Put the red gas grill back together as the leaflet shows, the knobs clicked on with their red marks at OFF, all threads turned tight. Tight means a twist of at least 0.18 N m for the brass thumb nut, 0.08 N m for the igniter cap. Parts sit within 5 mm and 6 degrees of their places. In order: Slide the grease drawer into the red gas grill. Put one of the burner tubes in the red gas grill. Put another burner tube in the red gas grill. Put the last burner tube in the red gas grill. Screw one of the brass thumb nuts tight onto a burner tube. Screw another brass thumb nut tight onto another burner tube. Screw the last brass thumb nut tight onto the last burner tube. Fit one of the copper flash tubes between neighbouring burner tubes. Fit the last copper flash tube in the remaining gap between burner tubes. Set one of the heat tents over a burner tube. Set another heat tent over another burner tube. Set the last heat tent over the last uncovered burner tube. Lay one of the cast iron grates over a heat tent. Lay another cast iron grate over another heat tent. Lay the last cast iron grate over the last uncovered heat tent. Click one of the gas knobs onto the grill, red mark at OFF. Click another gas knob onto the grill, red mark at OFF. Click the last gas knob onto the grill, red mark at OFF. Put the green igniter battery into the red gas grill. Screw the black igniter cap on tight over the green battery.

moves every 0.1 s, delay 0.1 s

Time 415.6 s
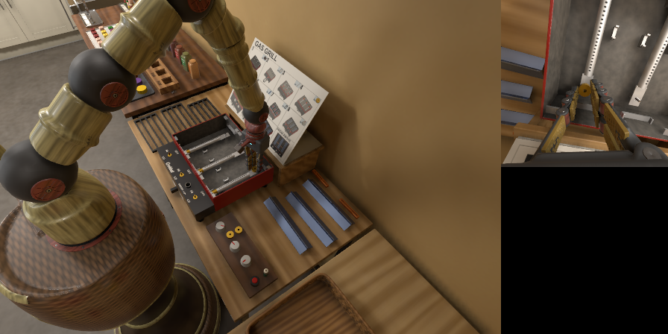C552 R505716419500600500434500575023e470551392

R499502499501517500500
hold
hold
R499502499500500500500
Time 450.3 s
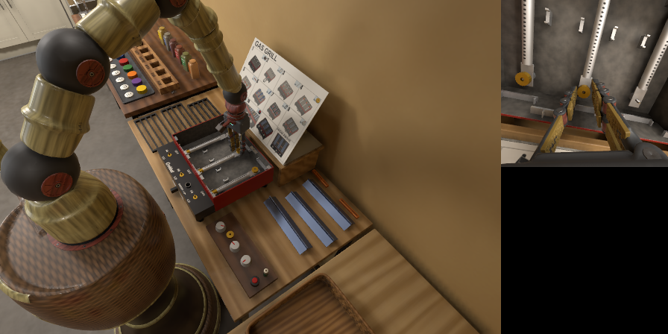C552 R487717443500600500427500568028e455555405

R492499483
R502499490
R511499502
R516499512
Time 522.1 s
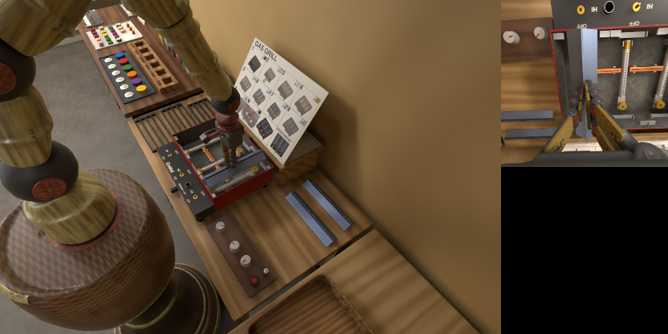C552 R484695406500600500447500585002e443534374

hold
hold
hold
R500498498
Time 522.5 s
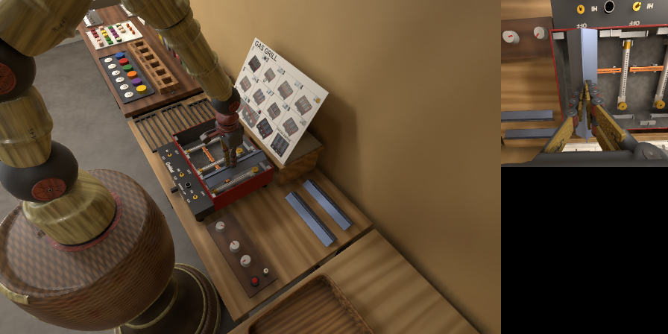C552 R484695407500600500447500585002e444534374

hold
hold
hold
R500504499
R501510499
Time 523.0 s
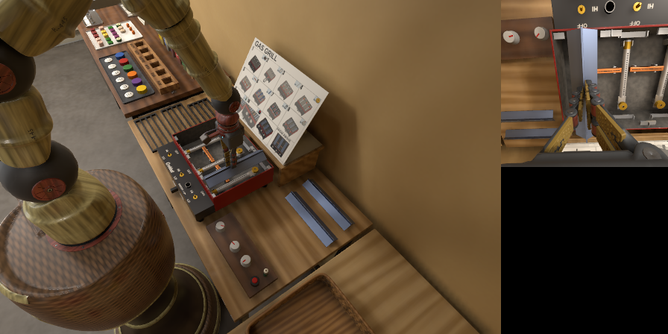C552 R484695406500600500447500585002e444534374

R500518499
R500521500
R499521499
R500517499
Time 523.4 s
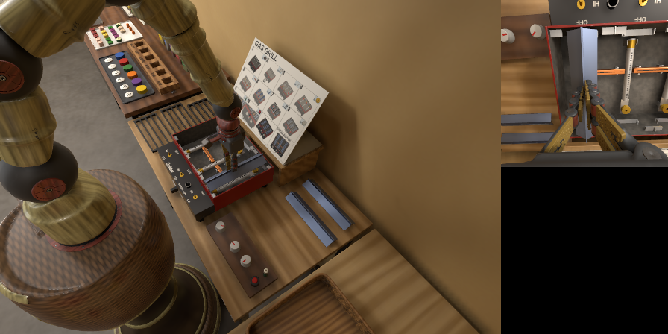C552 R484702406500600500447500585002e447539377

R499513498
R499510498
R500506499
R500503499
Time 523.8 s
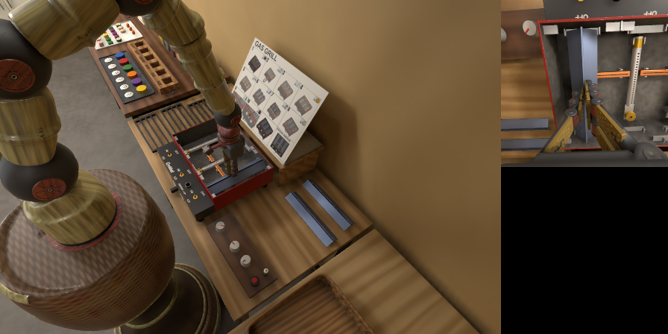C552 R484708406500600500447500585002e450543379

hold
hold
R500500499500500500510
R500500499500500500508
hold
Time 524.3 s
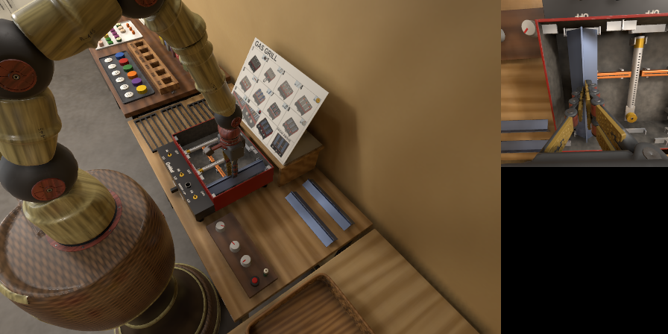C552 R484709406500600500447500585002e451544380

R499500499
hold
hold
hold
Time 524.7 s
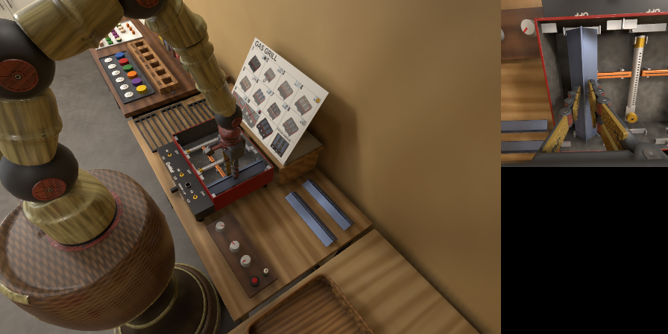C552 R484710407499600499447500585014e451544380

hold
hold
R500488499
R500478499500502500500
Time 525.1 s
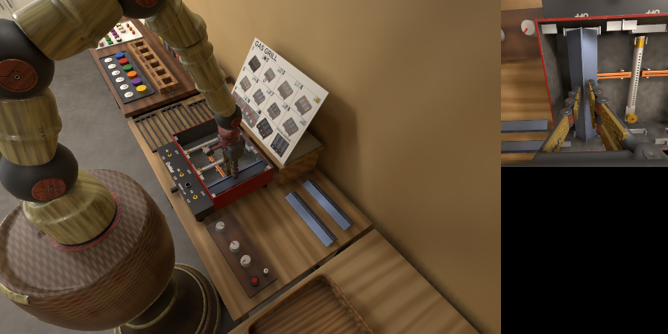C552 R484709406500600499447500585014e451544380

R504472497501505499500
R508476493500508500508
R523482486500514500500
R540489479500521500500
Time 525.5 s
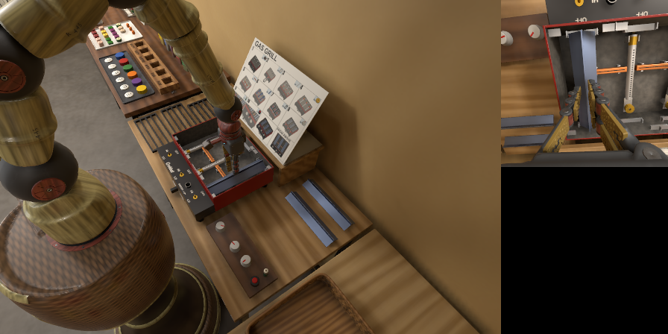C552 R485701405500600500452500588014e448538376

R554496471500529500500
R561500467500535500500
R564502467500540500500
R563504468500542500500
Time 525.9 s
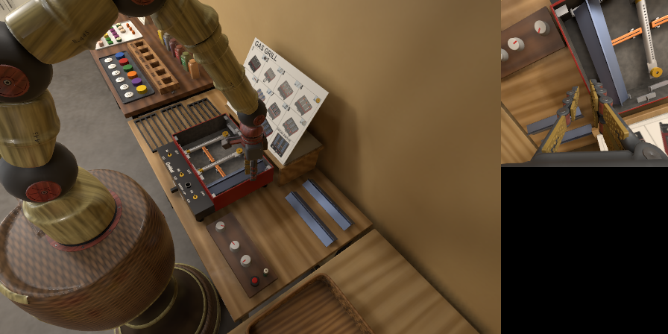C552 R505699396500600500487500599022e457540369

R564505471500542499500
R564509474499542499500
R564515477499541499500
R561523478499539499500
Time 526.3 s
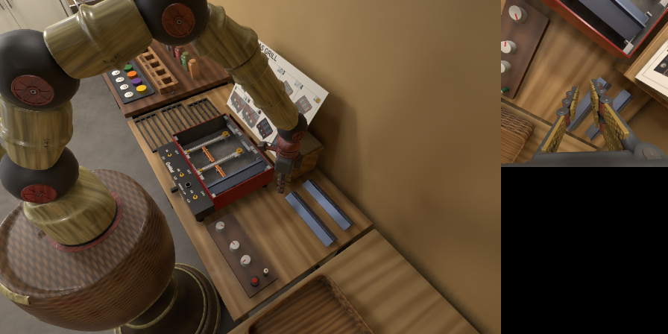C552 R531701385499600500543500590022e471549362

R550530482500533498500
R537535487500526498500
R519533493500518498500
R508526497500512498500
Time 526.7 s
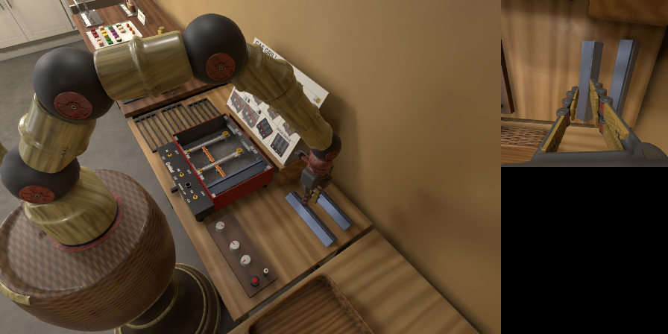C552 R552713378499600500579501561022e485565359

R501514500500506499500
hold
R499499501
hold
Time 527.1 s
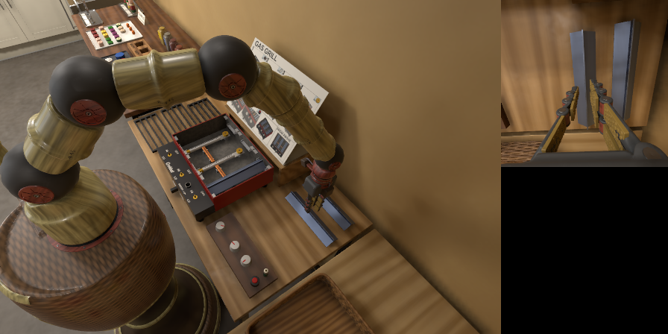C552 R555721377499600500586501552022e488571359

hold
hold
hold
R497497501
hold
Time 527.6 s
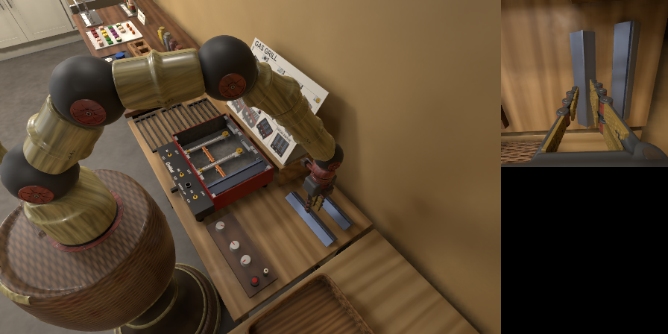C552 R555721377499600500585500552022e488572359

hold
hold
R499504501
R499510502
R498515502
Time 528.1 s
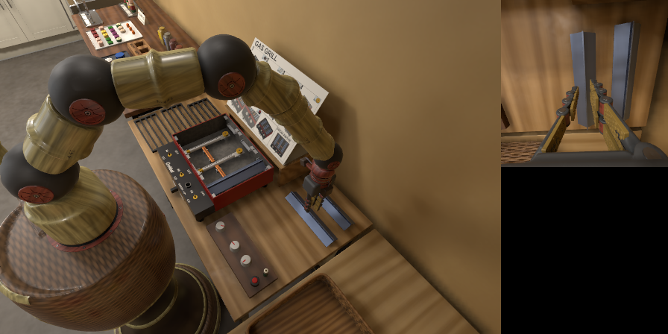C552 R554721377500600500585500552022e488572359

R499514501499500499500
R498512500
R498509500
R498506500
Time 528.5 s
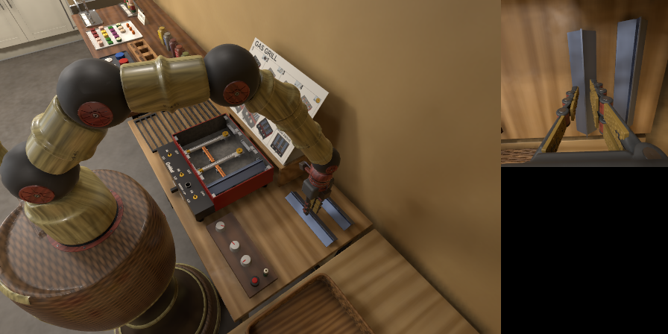C552 R554727378500600499585500552022e489576360

R499503500501499500478
hold
hold
hold
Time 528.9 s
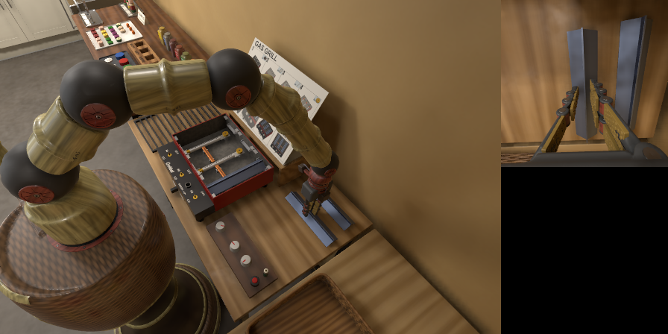C552 R554730378500600500585500553022e490578360

hold
hold
hold
hold
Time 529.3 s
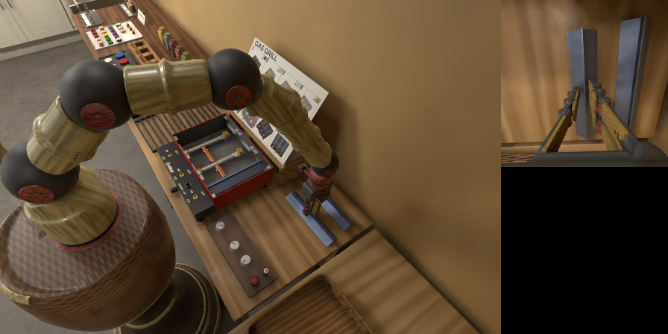C552 R554730378500600500585500553014e490578360

hold
hold
hold
hold
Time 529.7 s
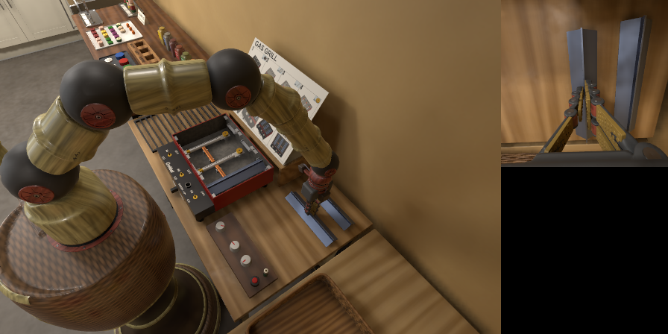C552 R554730378500600500585500553003e490578360

hold
hold
R498484500
R498467500500499499500
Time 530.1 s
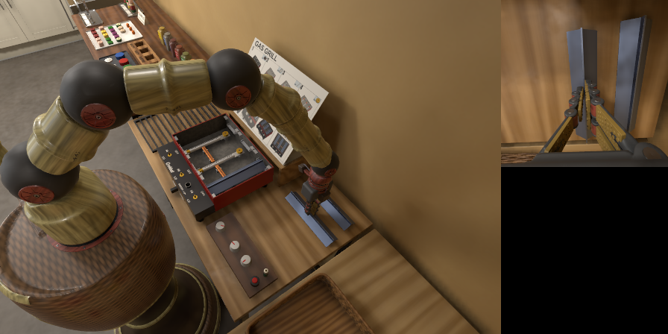C552 R554730378500600500585500553002e490578360

R500446500500495499500
R498435499499491500500
R498427500499486501500
R495427502499483501500
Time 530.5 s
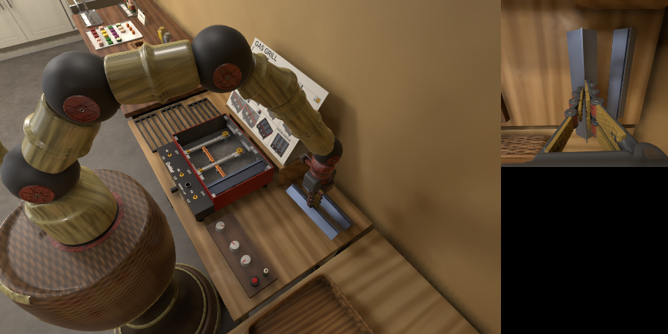C552 R554713378501600500582499558002e485565359

R487430508500481501500
R477434515500480501500
R464442523500479501500
R454451528499478501500
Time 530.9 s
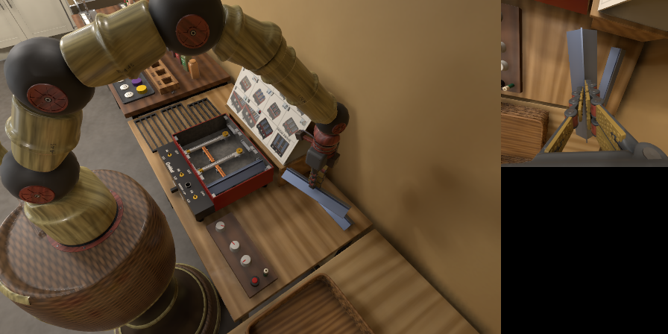C552 R550686381501600500565499576002e473546358

R447463533499477501500
R444471535500476501500
R442479537500475501500
R441484537500475501500
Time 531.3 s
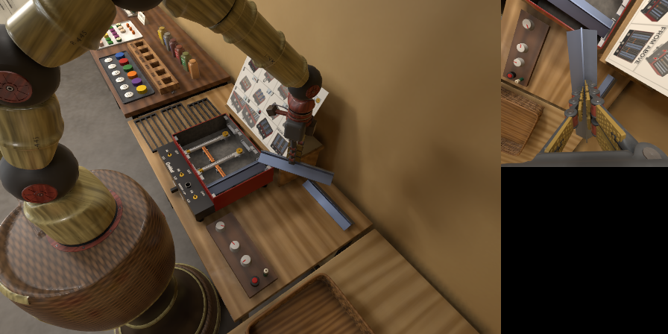C552 R531670393501600500539500592002e456532361

R439488538500476501500
R439491538500476501500
R438495538500476501500
R439500538500476501500
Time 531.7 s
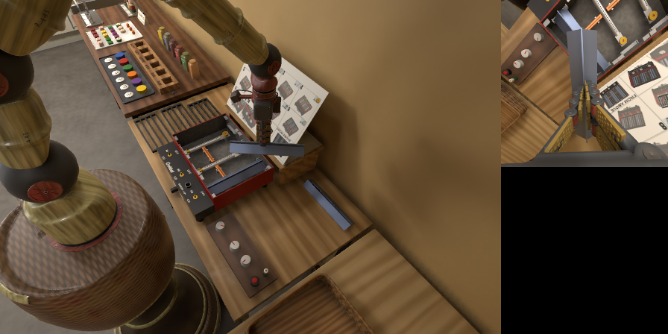C552 R508665407501600500506500600002e442524365

R439507538501477501500
R441516537501478501500
R446529534501479501500
R453540529500481502500
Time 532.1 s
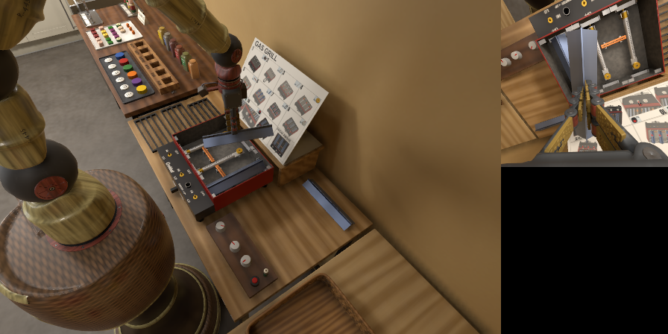C552 R484668422502600500475501597002e431523371

R465548521500483502500
R478550513501486501500
R489544505501490500500
R494533500501493500500
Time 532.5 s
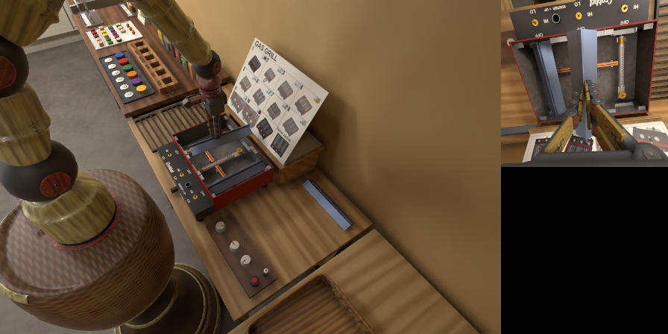C552 R469686432500600499453501588002e432531383

R497517498501496500500
hold
R500498499
R500498499
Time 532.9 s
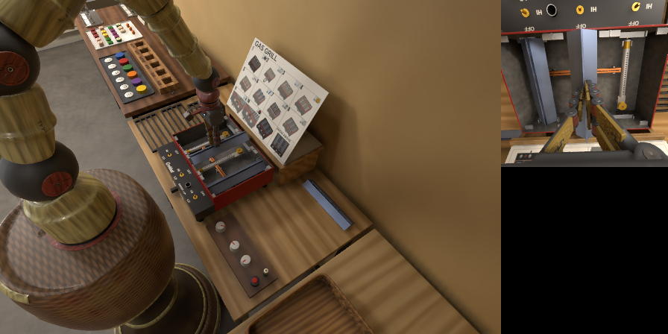C552 R468695432500600500447500585002e434536387

hold
hold
hold
R502498498
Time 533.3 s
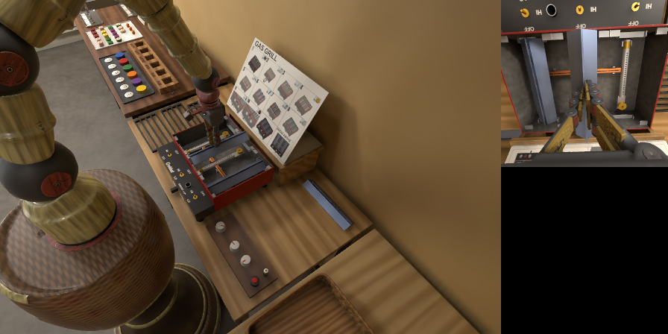C552 R468695432500600500447500585002e434536387

R502498497
hold
hold
hold
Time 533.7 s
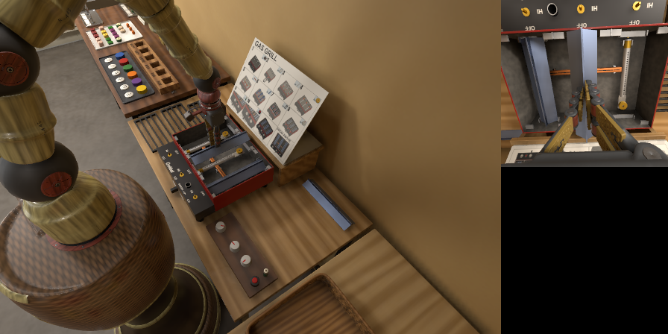C552 R468695432500600500447500585002e435536387

R499503499
R499510498500499500500
R499517498
R500521499
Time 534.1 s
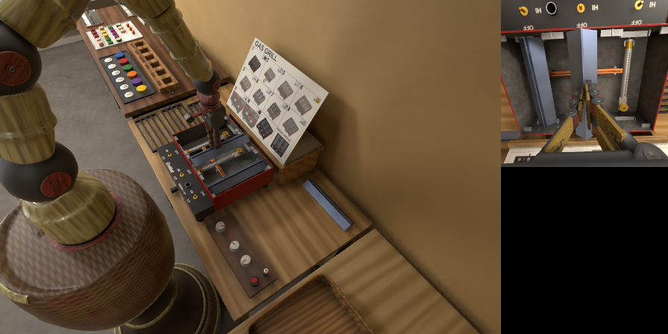C552 R468698432500600500447500585002e435538388

R500520499
R499518498
R499513498
R500510498
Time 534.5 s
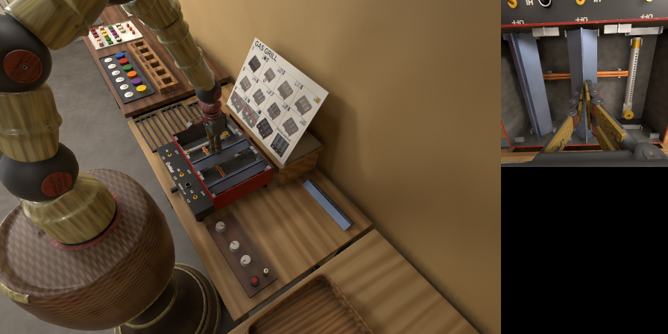C552 R468706432500600500447500585002e438543392

R500506498
R500503499
R500500499
hold
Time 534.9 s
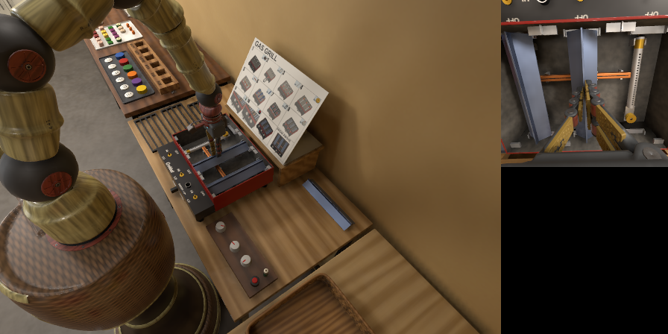C552 R468709432500600500447500585002e440546394

hold
R500500498501500499510
R500500498501500499508
hold
hold
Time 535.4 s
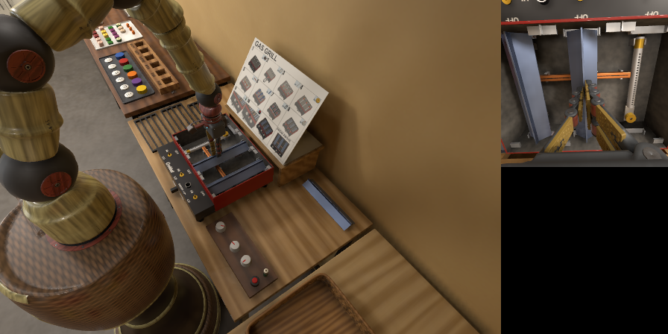C552 R468709432500600500447500585002e440546394

R500499499500500500500
hold
hold
hold
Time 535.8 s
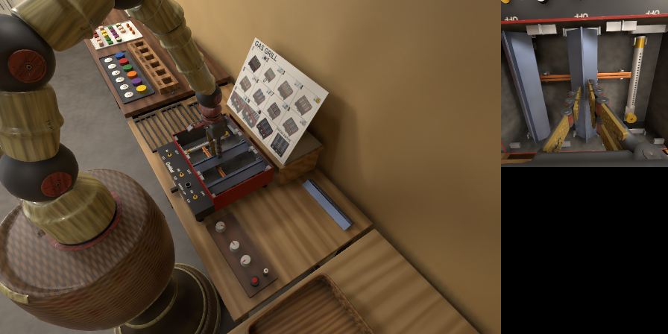C552 R468709432500600500447500585014e440546394

hold
R499498498
hold
hold
hold
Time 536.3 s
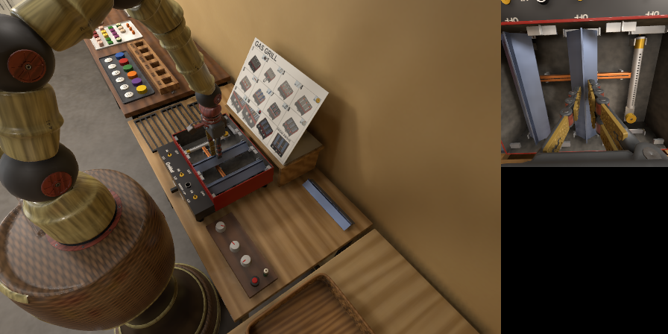C552 R468709432500600500447500585014e439546394

R500488498
R500479497
R502474495500502500500
R505478490500503500508
R515482478500507500500
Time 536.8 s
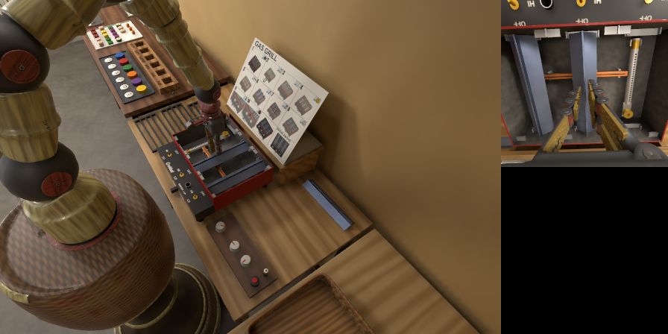C552 R468703431500600500447500585014e438542391

R526487465500511500500
R540490454500517500500
R549492450500521500500
R557492452500525500500
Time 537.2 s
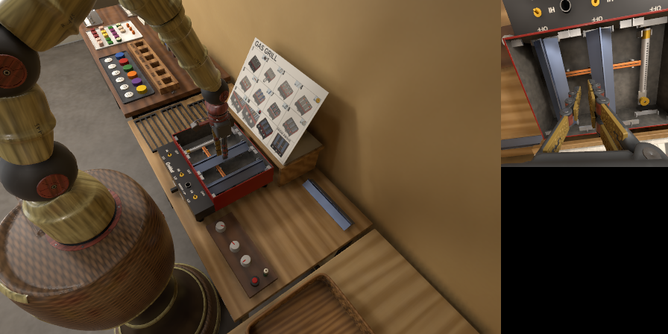C552 R477698419500600500460500592016e441537382

R561494457499526500500
R565494464499528500500
R568495471499529499500
R570495477499530499500
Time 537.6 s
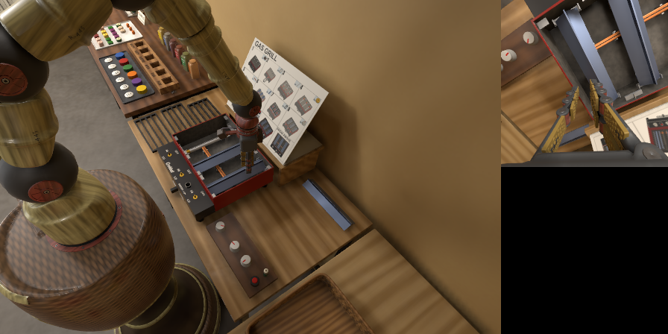C552 R501696403499600501494499600022e453539371

R571497482499530499500
R572499485499530499500
R572502488499529499500
R573507491500529499500
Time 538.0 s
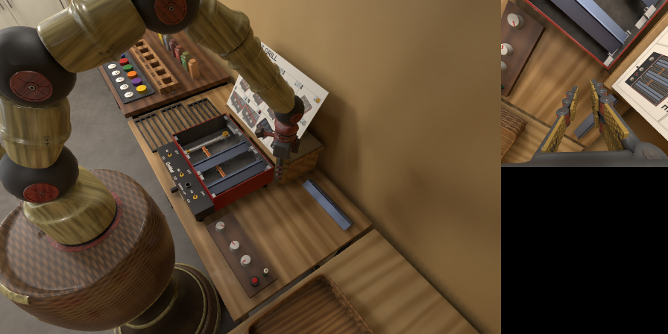C552 R530695395499600500535500594022e467546367

R571512493500528498500
R567521495500526498500
R561529497500524498500
R548538499500520499500
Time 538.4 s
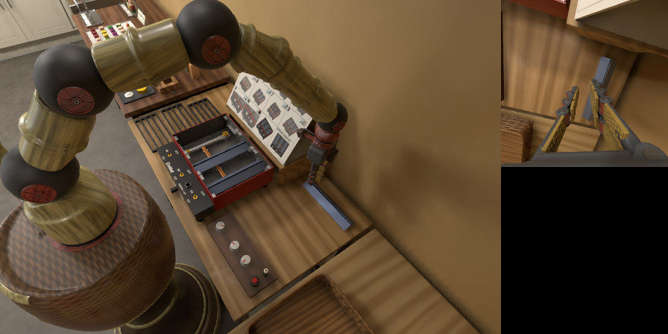C552 R558700392499600500567501574022e483562365

R534541500500516498500
R517537501500511498500
R506529501500508498500
R500515501
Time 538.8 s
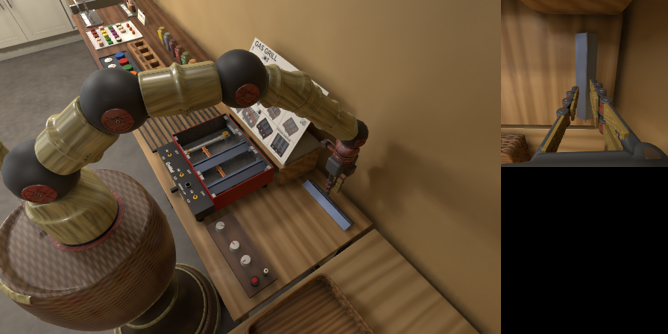C552 R574716392499600500583501556022e493583366

R499505501
R499499501
hold
hold
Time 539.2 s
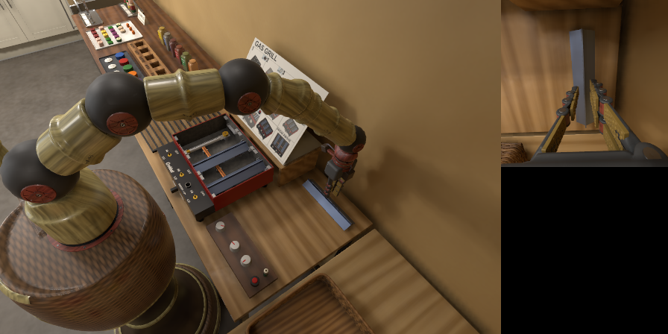C552 R574720392500600500585500553022e494586366

hold
hold
R497497501
R497497502
hold
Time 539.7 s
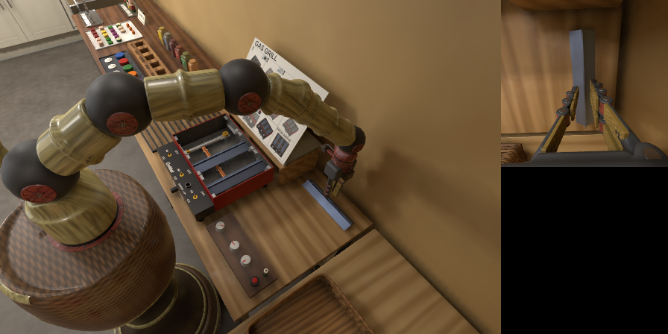C552 R574721392500600500585500553022e494586367

hold
hold
R497501501500501500500
R496504502
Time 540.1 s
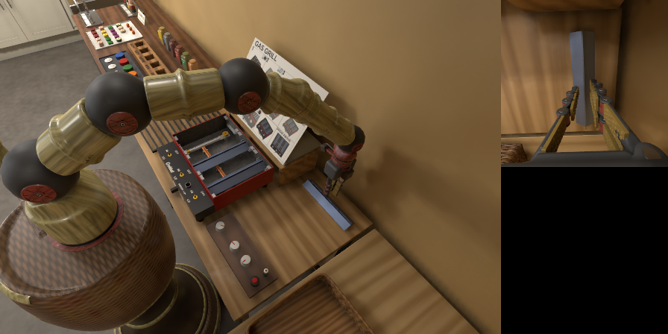C552 R574721393500600500585500553022e494586367

R496506502
R497506501
R498509500
R499512500
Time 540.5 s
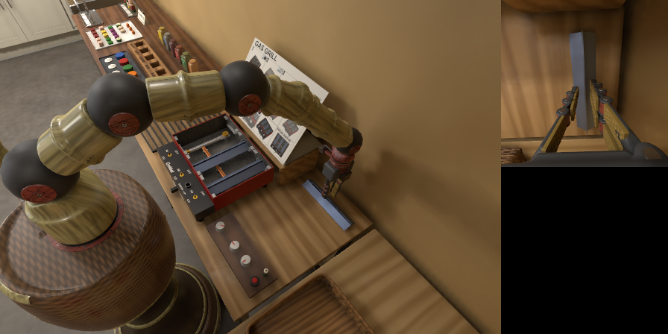C552 R573724393500600500585500553022e494588367

R499512500
R499509500
R498505500
R498502500500500499478
